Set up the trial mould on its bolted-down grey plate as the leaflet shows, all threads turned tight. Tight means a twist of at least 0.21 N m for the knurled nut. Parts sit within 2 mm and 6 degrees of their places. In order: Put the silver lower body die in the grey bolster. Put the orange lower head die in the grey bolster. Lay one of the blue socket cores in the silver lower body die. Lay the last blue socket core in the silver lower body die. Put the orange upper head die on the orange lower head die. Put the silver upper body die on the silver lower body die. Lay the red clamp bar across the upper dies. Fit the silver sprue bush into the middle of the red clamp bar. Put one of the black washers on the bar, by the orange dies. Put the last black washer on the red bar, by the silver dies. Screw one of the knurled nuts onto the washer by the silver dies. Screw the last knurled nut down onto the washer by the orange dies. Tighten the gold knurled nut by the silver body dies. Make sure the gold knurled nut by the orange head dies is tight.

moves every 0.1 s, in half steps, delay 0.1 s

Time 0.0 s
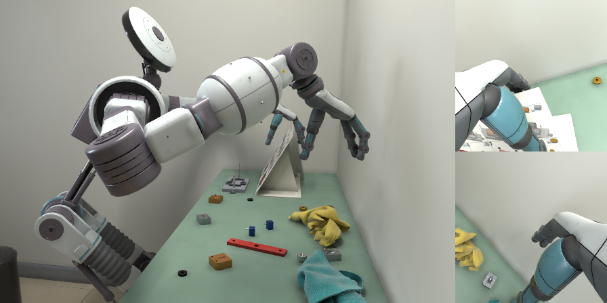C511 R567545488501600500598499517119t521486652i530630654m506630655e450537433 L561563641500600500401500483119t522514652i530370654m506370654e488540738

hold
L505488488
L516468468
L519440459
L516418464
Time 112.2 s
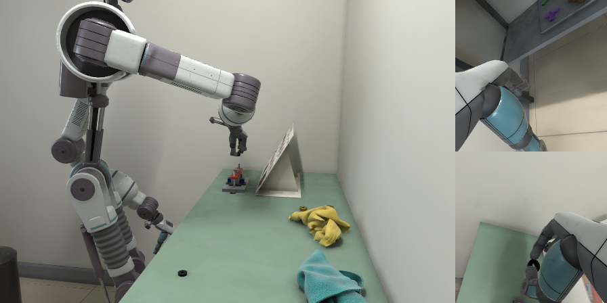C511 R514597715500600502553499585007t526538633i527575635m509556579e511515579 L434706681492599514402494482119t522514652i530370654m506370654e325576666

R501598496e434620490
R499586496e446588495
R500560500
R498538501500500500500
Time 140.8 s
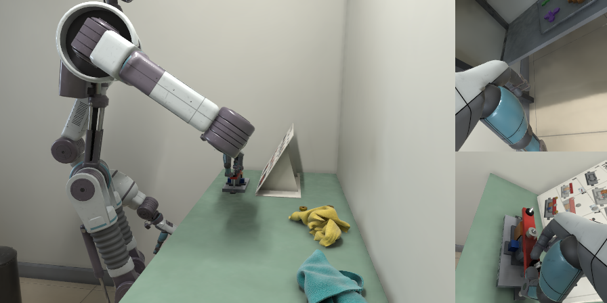C511 R508606656501600502553498585008t524537633i527575634m509556579e502537518 L434706681492599514402495482119t522514652i530370654m506370654e325576666

R502452499t500496500i499505500m500499503
R499442498t500494500i499508500m500499508
R500448500t500496501i499507501m500498509
R501464502m500499509
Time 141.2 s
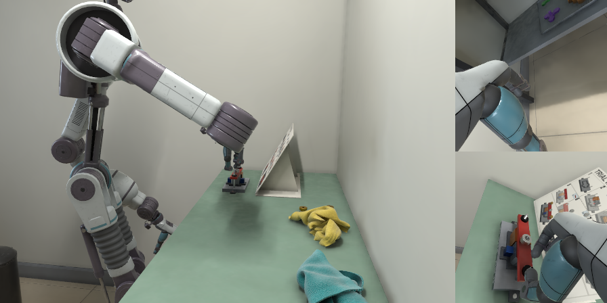C511 R508597656502600502553498585014t524533633i526581634m509555582e504532518 L434706681492599514402495482119t522514652i530370654m506370654e325576666

R500482500m500500506
Rm500501504
hold
hold
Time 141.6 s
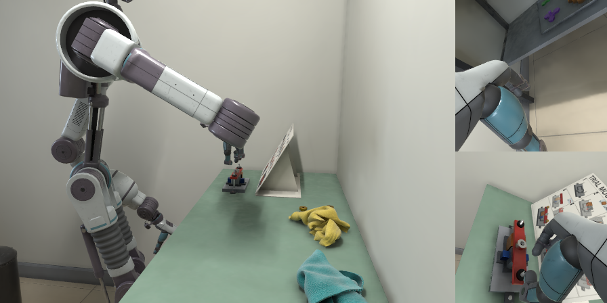C511 R508592656502600502553498585018t524531634i525585635m509554592e505530518 L434706681492599514402495482119t522514652i530370654m506370654e325576666

Rt500499501i500502502m500500501
Rt500493510i500511512m499501514
Rt500477519i501527519m498518542
Rt498464517i504537515m499545556
Rt498464507i508530505m501570543
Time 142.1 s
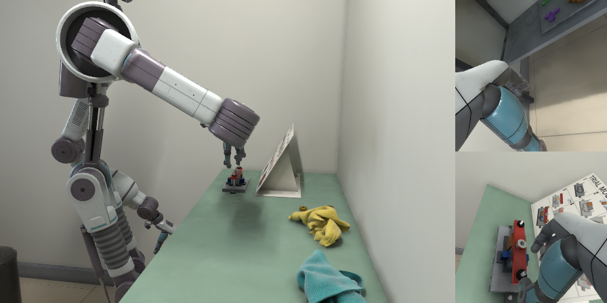C511 R508592656501600502553498585048t524516649i525606653m507562624e505530518 L434706681492599514402495482119t522514652i530370654m506370654e325576666

Rt498478500i507515499m502557519
Rt499490498i504505498m502533502
Rm501511499
Ri501503499
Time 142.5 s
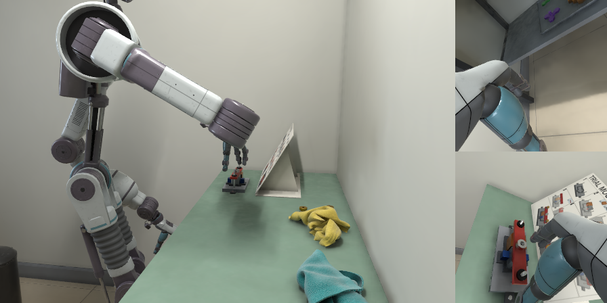C511 R508592656501600502553498585119t522487652i533626655m509628655e505530518 L434706681492599514402495482119t522514652i530370654m506370654e325576666

R501494496t500504501i501499500m500495500e506488498
R501482489t500508501i501496499m500491500
R506480463500502500500t500511501i500492499m500489500
R513490425500508500500t500511500i500493499m500489500
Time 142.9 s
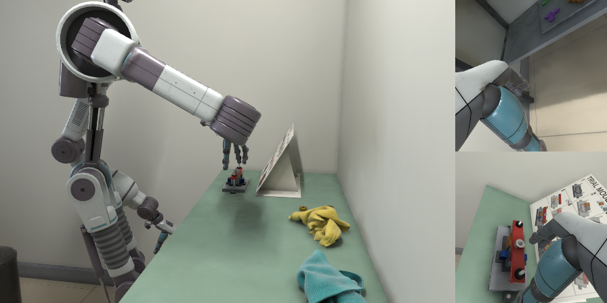C511 R508589654502600502553498585109t522492653i534621656m509623654e506528517 L434706681492599514402495482119t522514652i530370654m506370654e325576666

R521498396501510502500t499510500i500493499m500489500e473482402
R526500384501512502500t499510500i500492500m500489500e468474393
R539504388500512500500t500510500i500490500m500490500e464470400
R560510401498514501500t500511500i500489500m500490500e466470414
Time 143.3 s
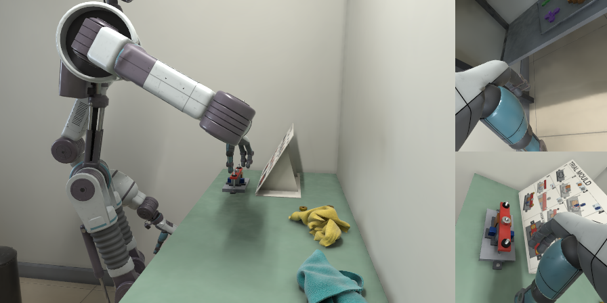C511 R513589632501600502560498580084t521505653i533611654m509609654e501524497 L434706681492599514402495482119t522514652i530370654m506370654e325576666

R582512419498514501500t500511500i500489500m500490500e475472439
R599518441498512501500t500504500i500495500m500495500e490478466
R611520458500512500500t500503500i500495500m500496500e500484487
R616520467500512500500t500503500e507486502
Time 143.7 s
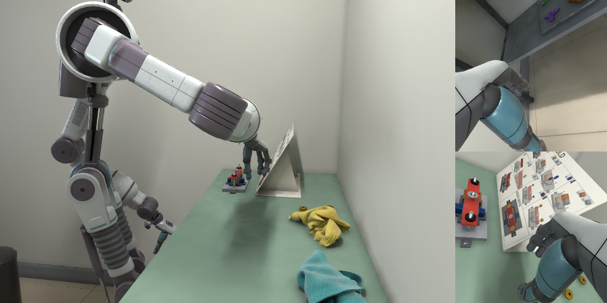C511 R532592616501600501567498574064t521516653i533600655m509599654e495518483 L434706681492599514402495482119t522514652i530370654m506370654e325576666

R615522472500512500500t500504500m500497500e512490511
R615522474500512500500t501500500m500499500e513494517
R615522472499512498500t500501500i500499500m500499500e516498520
R617520471501514498500i501500500m500501500e518496524
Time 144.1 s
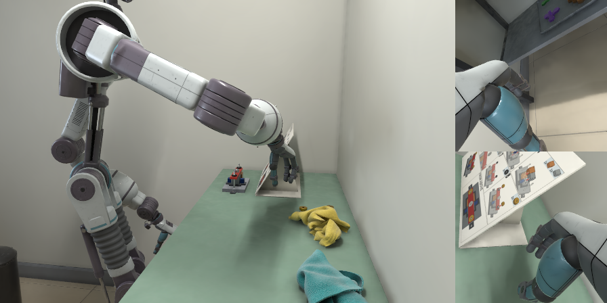C511 R558597609500600501574499567058t522518653i533597655m509597654e498516485 L434706681492599514402494482119t522514652i530370654m506370654e325576666

R615524474501512498500i501500500
R617520473499512498500i500501500
R609524467499512498500
R596528457499508498500e514500527
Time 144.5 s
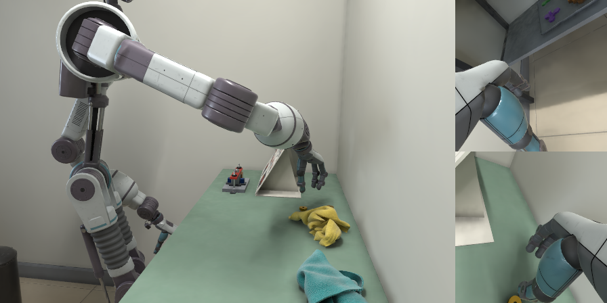C511 R583601603501600501580499560058t521519653i534597655m509597654e502515492 L434706681492599514402495482119t522514652i530370654m506370654e325576666

R570528456499504498500e509498516
R543520464e502502506
R520514477501502498500e498504501
hold
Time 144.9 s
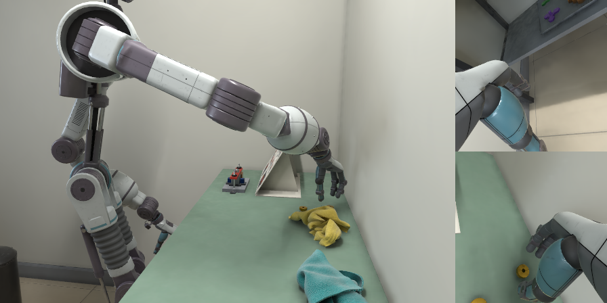C511 R597607594501600501582498558058t521519653i534598655m509597654e504515496 L434706681492599514402494482119t522514652i530370654m506370654e325576666

R500502500
R498504501
hold
R501504502t500503500i500497500m500497500
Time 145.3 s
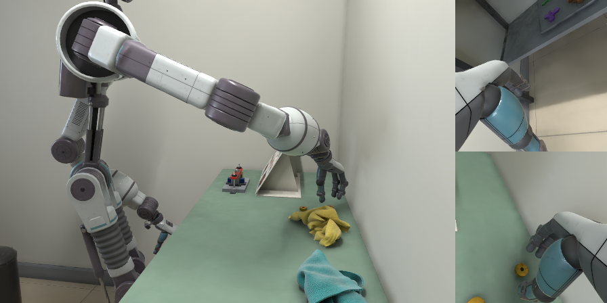C511 R597607594502600502582498557058t521519653i534598655m509597654e504516496 L434706681492599514402495482119t522514652i530370654m506370654e325576666

R501514504t500507500i500493500m500493500
R502528506498500501500t500510500i500490500m500490500
R502542508t500511500i500489500m500489500
R502544508t500510500i500489500m500489500
